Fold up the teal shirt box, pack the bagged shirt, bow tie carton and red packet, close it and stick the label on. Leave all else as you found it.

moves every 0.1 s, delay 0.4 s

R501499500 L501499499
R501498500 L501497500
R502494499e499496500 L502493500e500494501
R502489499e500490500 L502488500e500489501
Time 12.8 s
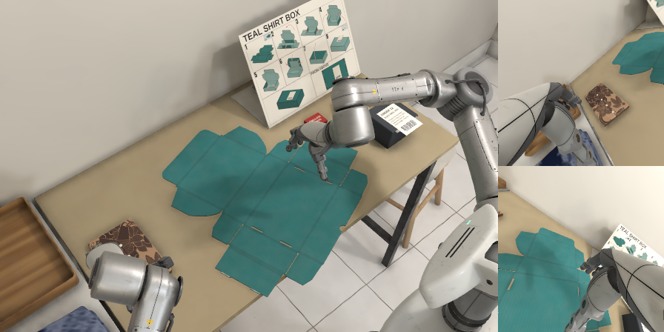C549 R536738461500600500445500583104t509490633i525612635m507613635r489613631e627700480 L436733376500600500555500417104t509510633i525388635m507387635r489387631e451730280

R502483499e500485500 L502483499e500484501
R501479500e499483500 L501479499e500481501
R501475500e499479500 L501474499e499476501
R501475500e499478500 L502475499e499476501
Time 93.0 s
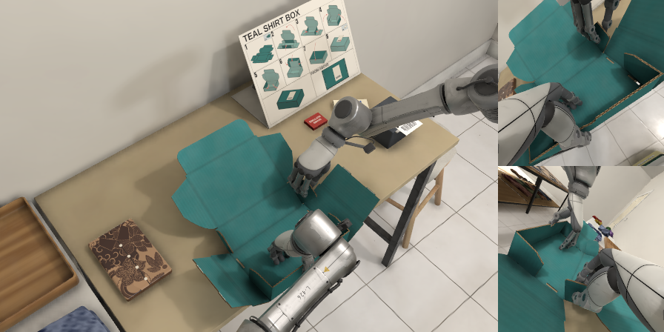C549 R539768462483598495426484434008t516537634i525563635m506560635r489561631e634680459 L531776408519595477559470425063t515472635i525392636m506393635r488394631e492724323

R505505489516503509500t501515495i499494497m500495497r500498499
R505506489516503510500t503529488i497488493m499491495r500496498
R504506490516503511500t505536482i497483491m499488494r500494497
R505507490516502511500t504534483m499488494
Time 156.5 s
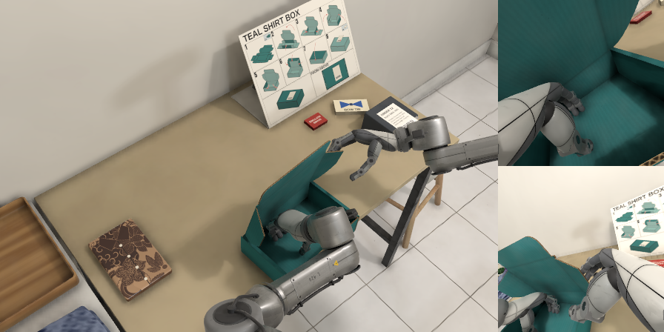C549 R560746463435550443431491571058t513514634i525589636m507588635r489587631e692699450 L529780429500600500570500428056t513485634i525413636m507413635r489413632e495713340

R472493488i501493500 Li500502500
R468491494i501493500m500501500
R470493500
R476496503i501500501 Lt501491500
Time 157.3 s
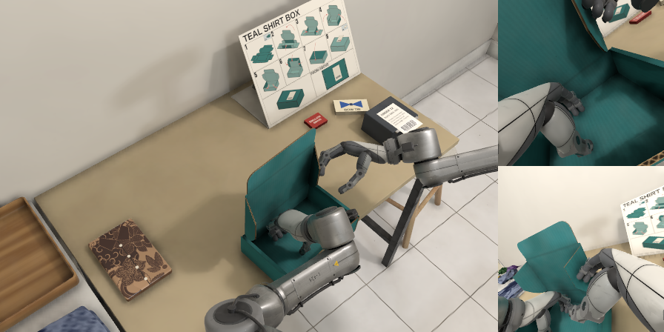C549 R551744452435550443431491571053t513514634i525581635m507587635r489587631e686707450 L529780429499600500570501428056t513486634i525413635m506413635r489413632e495713340

R528502515i500503500 L503495495t502490500
R532501526i500502500 L505472493i500502500
R525499522 L508451491t500501500i499500500m500501500e490479503
L512444486t499507500i499499500m500504499e489474505
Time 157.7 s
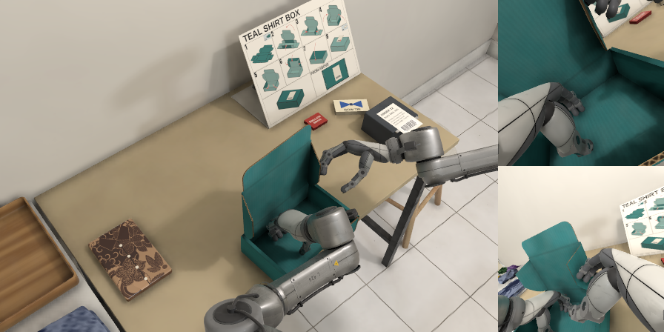C549 R553744452435550443431491571054t513514634i525584636m507587635r489587631e690705449 L529780429499600500570500428056t513486634i525413635m506413635r489413632e495713340

R502498498i500499500 L510461487t499508500m500504498
L503483493i500499500m500503499
Li500499500
hold
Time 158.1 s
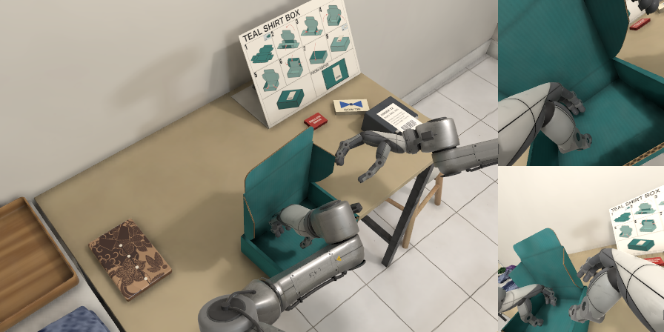C549 R566745462435550443431491571056t513514634i525587636m507587635r489587631e697697449 L531770427500600500570500429048t514477634i525415635m507409637r489413632e492709340

Lt500501500
hold
R501499497
R501499496 L500498497
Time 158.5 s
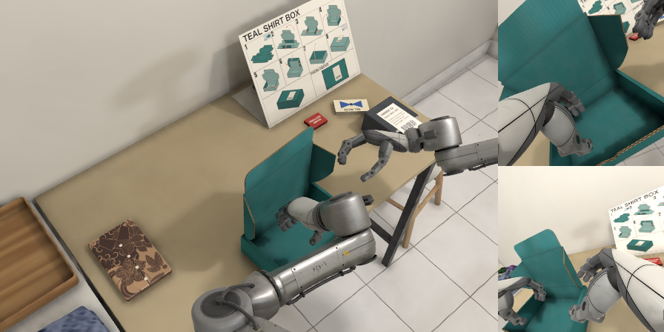C549 R567745462435550443430491571056t513514634i525587636m507587635r489587631e697696449 L533760424500600500570500428054t513484634i525414635m506413636r489413632e491704340

hold
hold
L500500498
hold
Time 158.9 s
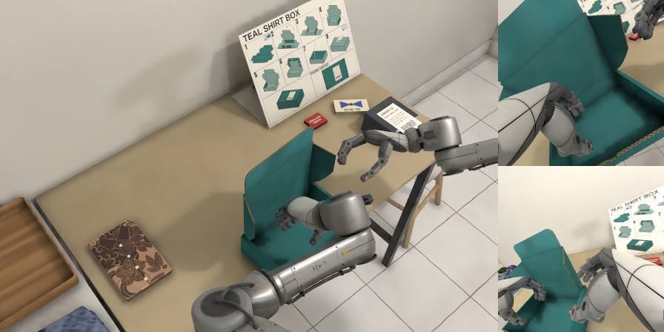C549 R567745462435550443430491571056t513514634i525586636m507587635r489587631e697696449 L534760424500600500570500428055t513485634i525414635m506413636r489413632e491704340

L500500496501500501500t500498500i500501500m500502500r500502500
R502499502504501495500 L507499482504500504500t501495500i500505500m500505500r500505500
R504499506509501490500 L515498466508500507500t501492500i500508500m500509500r500508500
R506499508512501487500 L516499463508500508500t502490500i500511500m500511500r500510500e500513490
R506500509512501486500 L513501470506500506500t502489500i500511500m500511500r500511500e502510494
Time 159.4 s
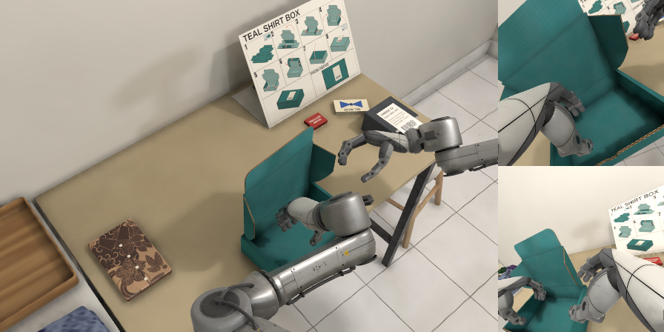C549 R567745461435550443430491571056t513514634i525586636m507587635r489587631e698696449 L534760424500600500570500428055t513485634i525414635m506413636r489413632e490704340

R505500510512501487500 L508504482504500504500t502491500i500505500m500506500r500506500
R505500511512501487500 L504507491t500497500i500505500m500505500r500506500
R505501509512501486500 L501512495t500497500i500503500
R505500509512501486500 L501517497t500494499i500505499m500503499
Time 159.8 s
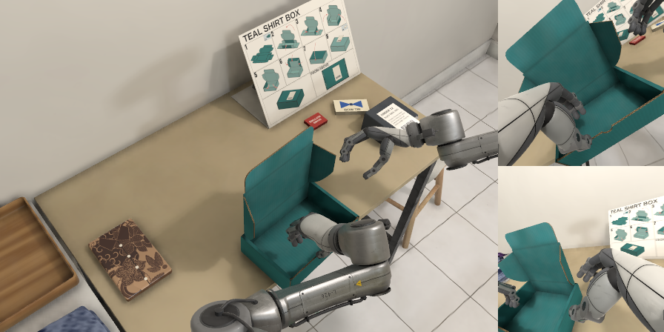C549 R569746465442565451430492571056t513514634i525586636m507587635r489587631e697689451 L539759413491599510569514429036t514476634i525423635m506423636r489422632e490709336

R505500508512501486500e485475508 L500522498t500501500i500501500m500501500e504509498
R505500509513501486500e484478507 L500524498t500499500e505509498
R505501509513501487500e484482506 L500518498t500501500e504507498
R505501508512501487500e484486506 Le502503499
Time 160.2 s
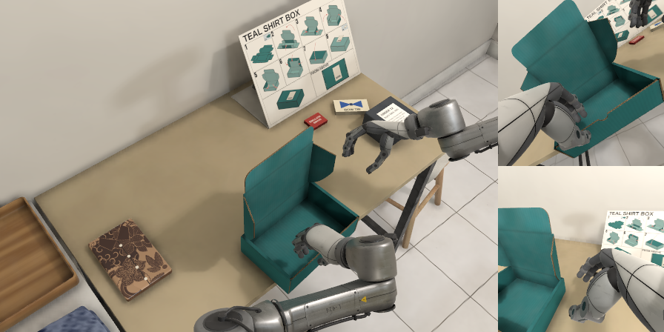C549 R572747470454581463430493571056t513514634i525586636m507587635r489587631e694677454 L540762409488599512569517430025t515470634i525429636m506429636r489429632e491712335

R505501508512501486500
R504501509512501486500
R504502509512501486500
R504502508511501487500
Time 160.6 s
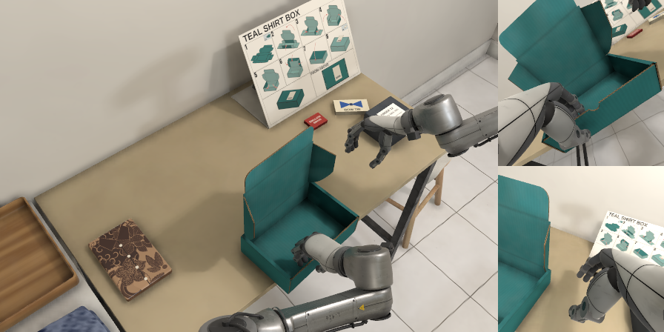C549 R575748475472594482430493571056t513514634i525586636m507587635r489587631e689668457 L540772409488599512569517430022t515468634i525430635m506430636r489430632e493716333

R503501504508501491500
hold
hold
hold
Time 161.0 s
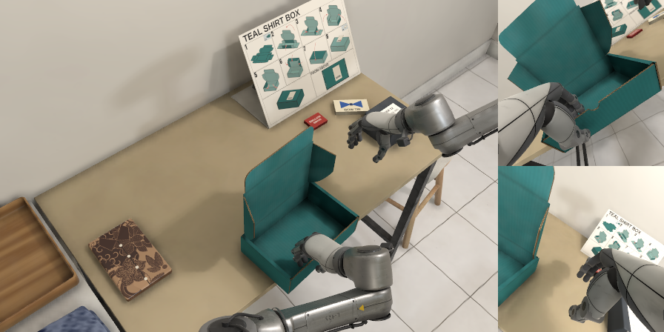C549 R578750481491600499430495571056t513514634i525586636m507587635r489587631e682664458 L540772409488599512569517430021t516468634i525430636m506430636r489430632e493716333

hold
hold
R499499499
R499498499 L499500499
R499498499
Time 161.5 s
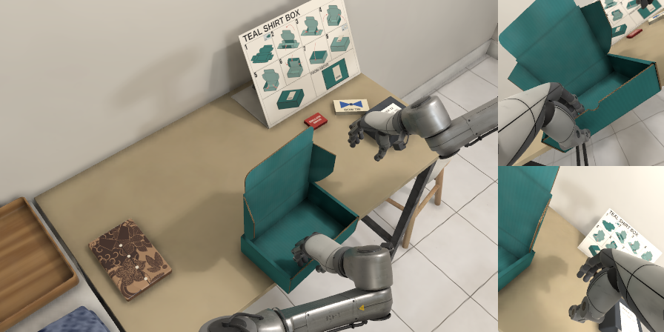C549 R578750482497600504430495572056t513514634i525586636m507587635r489587631e680664459 L540771409488599512569517429021t516468634i525430636m506430636r489430632e493716333

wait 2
Li500502500m500502500r500502500
Lt500497501i500505500m500506500r500506500
Li500505500
Lt501496501i500506500m500506500r500506500
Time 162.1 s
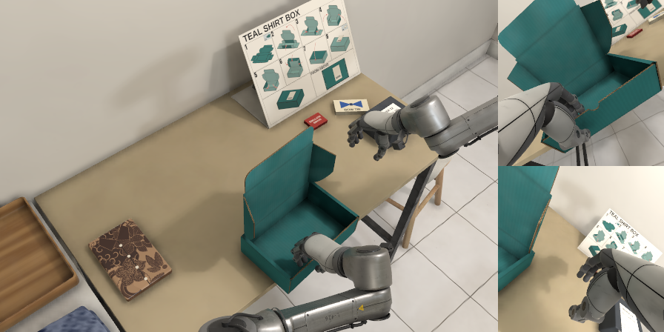C549 R578750482497600504430495572056t513514634i525586636m507587635r489587631e679664459 L540772409488599512569517429021t516468634i525430636m506430636r489430632e492716333

Lt501494500i500506500m500506500r500506500
Lt501494500i500506500m500506500r500506500
Lt501494500i500506500m500506500r500506500
Lt501494500i500506500m500505500r500505500
L499499500t500496499i500502499m500502499r500505500
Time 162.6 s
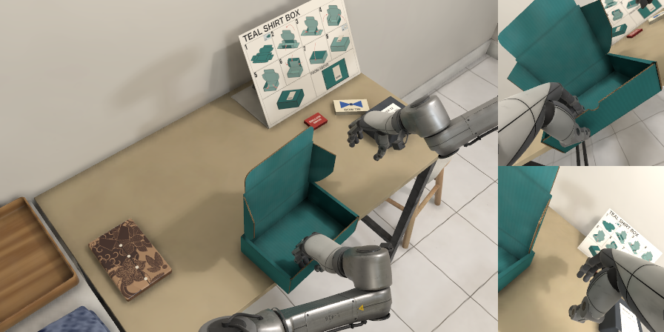C549 R578750482496600504430495571056t513514634i525586636m507587635r489587631e679664459 L540772409488599512569517430013t516465635i525435636m506436636r489436632e492716333

L490499510500501500500t501488495i499505497m500503497r500503498
L479500523500502500500t502479491i498509495m500505496r500505498e494487503
L472499530501502500500t503476490i498510496m500505497e493484504
L471498531501502500500t502478491i497512495m499506497r500503499e494485504
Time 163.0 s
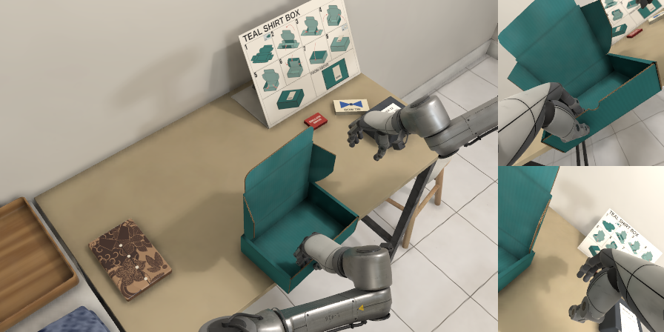C549 R578750482496600504430495571056t513514634i525586636m507587635r489587631e679664459 L540772409488599512569517429001t517460635i525442636m507443636r489442632e492716333

L472498530501503500500t502479491r500503499e495486505
L472498529501503500500t502479491e496487505
L472498529501503500500t502479492e498489506
L473498529501503500500t502479492e500491507
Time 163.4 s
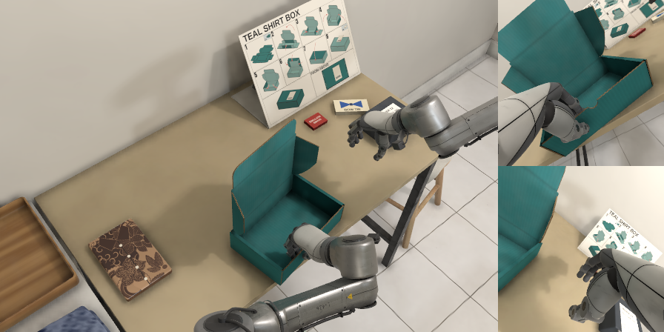C549 R578750482496600504430495572056t513514634i525586636m507587635r489587631e679664459 L534772416488599512567517428000t517457634i525443635m507444635r489445631e491712334

L482498519t501479492m500505498e501494506
L493498507t501479491
Lt501479491
Lt501479491
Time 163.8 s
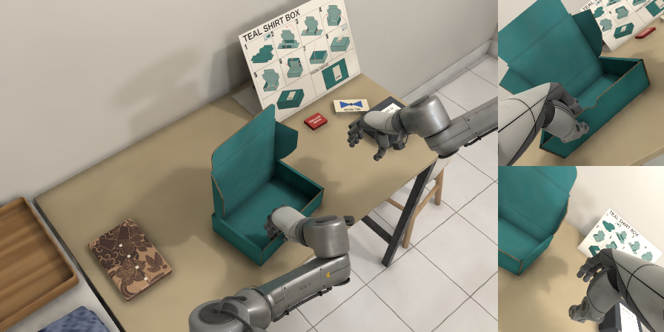C549 R578750482496600504430495571056t513514634i525586636m507587635r489587631e679664459 L522772429489599512565517426000t517457634i524442635m506444635r488446631e489706336

Lt501479491
Lt501479491
L500499498500502500500t501479491
L500499498500506500500t501479492
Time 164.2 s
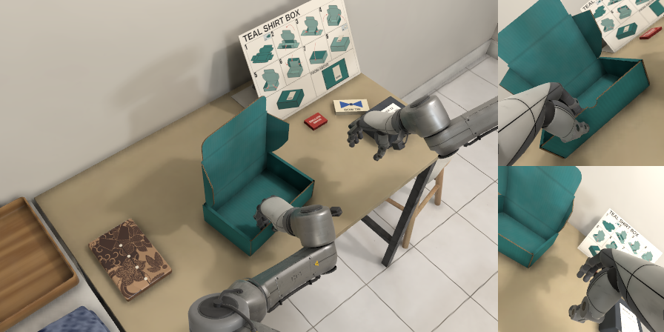C549 R578750482496600504430495571056t513514634i525586636m507587635r489587631e679664459 L516772436489599513563517424000t517457634i524442635m506444635r488446631e489704338

L500499498500509500500t500479492
L500499498500510500500t500479491
L500499498501508500500t500479491
Lt500479491
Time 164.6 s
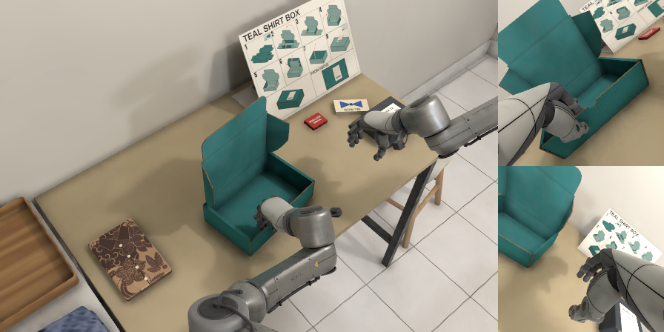C549 R578750482496600504430495571056t513514634i525586636m507587635r489587631e679664459 L516772435489599513562517423000t517457634i524442635m506444635r488446631e489704337

Lt500479491
Lt500479491
Lt500480491
L500498498t500488496i499508497m500503499
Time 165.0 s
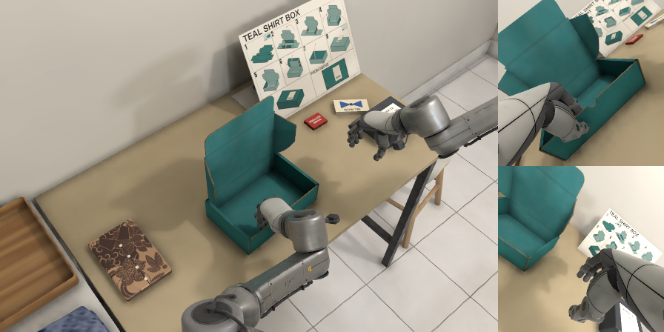C549 R578750482496600504430495571056t513514634i525586636m507587635r489587631e679664459 L516772435491598515552518416000t517457634i524442635m506444635r488447631e486703335

Lt500499500i500501500m500501500r500501500
L500498499t500501500i500499500m500499500r500499500
L500498499i500499500
L500497499i500499500m500498500r500498500
Lt500500499i500499500r500498500
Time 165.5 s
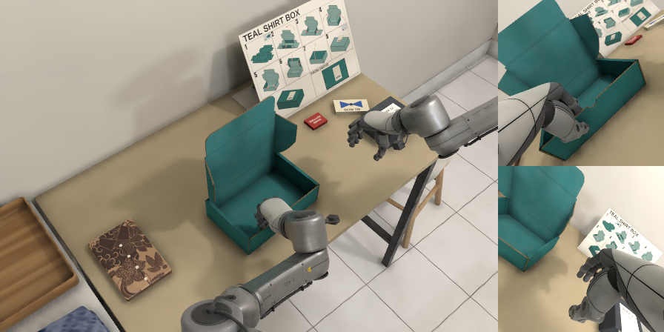C549 R578750482496600504430495572056t513514634i525586636m507587635r489587631e679664459 L516772435491598515552518416000t517458634i524442635m506444635r488447631e486703334

L499491498500498500500t499504500i500495500m500495500r500495500
L499478498500492500500t499509500i500491499m500491500r500489500e500489508
L498471496499489500500t498511500i500489500m500488500
L496474492498491499500t498511500i501489500m500487500r500488500
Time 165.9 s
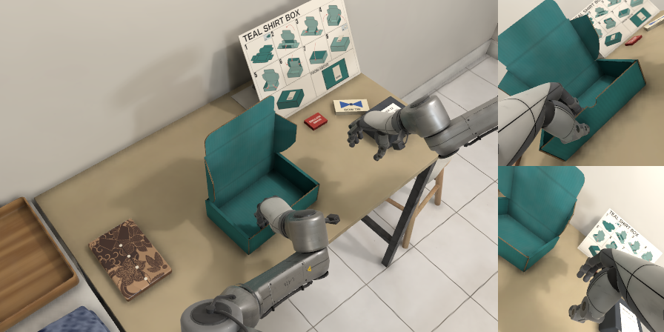C549 R578750482496600504430495571056t513514634i525586636m507587635r489587631e679664459 L516771435491598515552518416002t517459634i524440636m506443635r488445631e486703334

L491479485497495498500t498511500i501490500m500488500r500490500
L484481476496498497500t498511500i501490500m500488500r500489500
L479482468495499496500t498511500i500489500m500489500r500488500e481479474
L478482464495499496500t498511500i500489500m500489500r500487500e480476470
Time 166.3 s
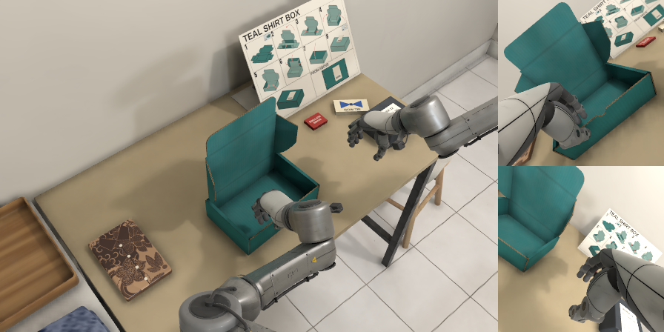C549 R578750482496600504430495571056t513514634i525586636m507587635r489587631e679664459 L516763434490599513560517422021t515468634i524430635m506432635r488435631e486699336

L482485470495500497500t499507500m500492500r500488500
L491492483497500498500
hold
hold
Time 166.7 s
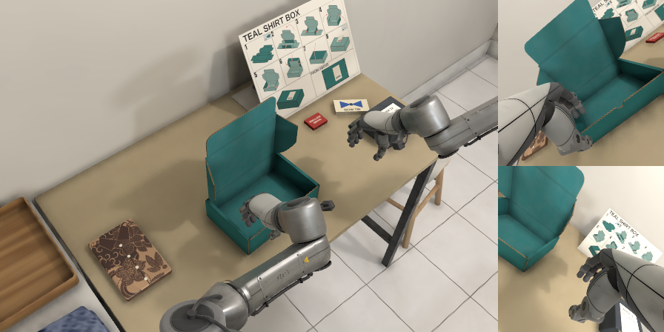C549 R578750482496600504430495571056t513514634i525586636m507587635r489587631e679664459 L509755424494600507564509424048t513481634i525417635m506417635r488421631e480692328

hold
Le502510499
Le505530493
Le510546490
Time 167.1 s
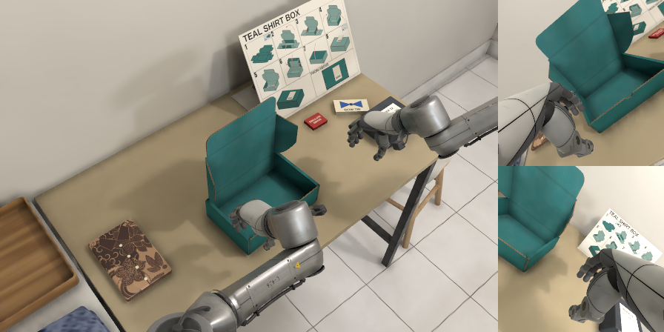C549 R578750482497600504430495572056t513514634i525586636m507587635r489587631e679664459 L506752417497600504564505423059t512487634i525412635m506411635r488411631e476687321

Le515553490
Le520554492
L500500499e524554494
Le528552497
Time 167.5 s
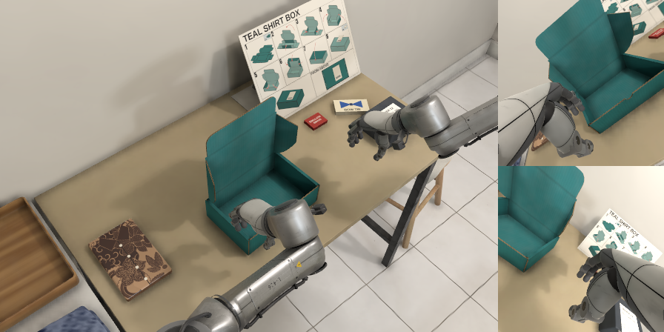C549 R578750482496600504430495571056t513514634i525586636m507587635r489587631e679664459 L506752418497600504564505423059t512487634i525412635m506411635r488411631e477692320

Le533551499
Le537548502
Le530535503
L500500499
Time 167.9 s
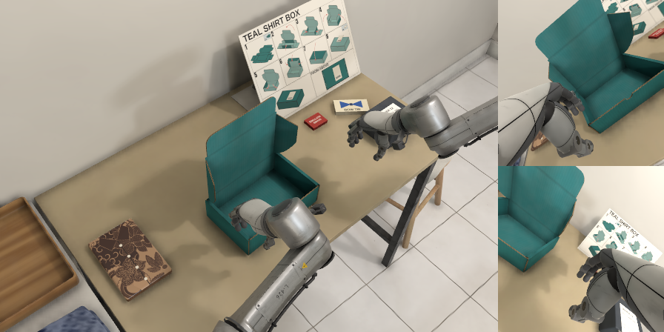C549 R578750482496600504430495571056t513514634i525586636m507587635r489587631e679664459 L506752418497600504564505423059t512487634i525412635m506411635r488411631e484714316

hold
hold
hold
hold
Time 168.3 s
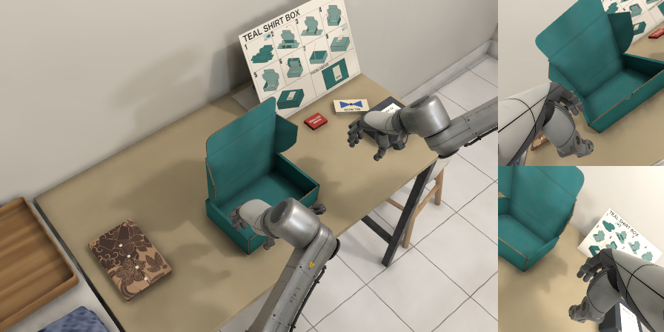C549 R578750482496600504430495571056t513514634i525586636m507587635r489587631e679664459 L506752418497600504564505423059t512487634i525412635m506411635r488411631e497733316

Re502511500
Re507524499
Re509534497
Re509536496 Le502502501
R500499499e508535495
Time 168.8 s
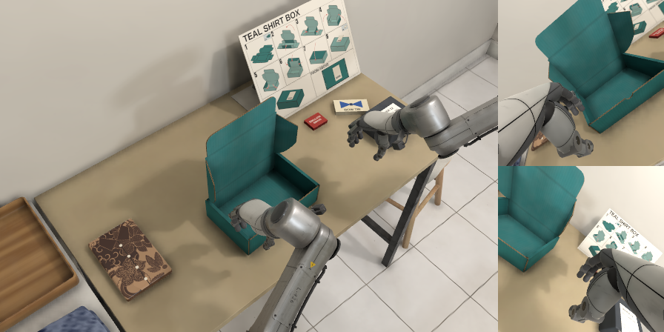C549 R578750482497600504430495571056t513514634i525586636m507587635r489587631e679664459 L505752418496600504564505423059t512487634i525412635m506411635r488411631e498734316

Re505539494
Re505541492
Re503543490
Re500546488
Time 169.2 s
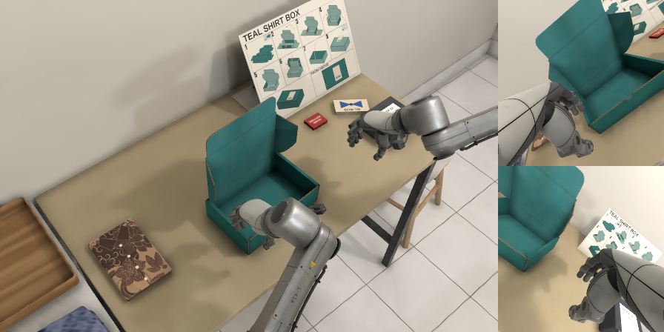C549 R578750482497600503430495571056t513514634i525586636m507587635r489587631e684675458 L506752418497600504564505423059t512487634i525412635m506411635r488411631e499734316

Re498548486
Re494549484
Re490549482
Re485550480
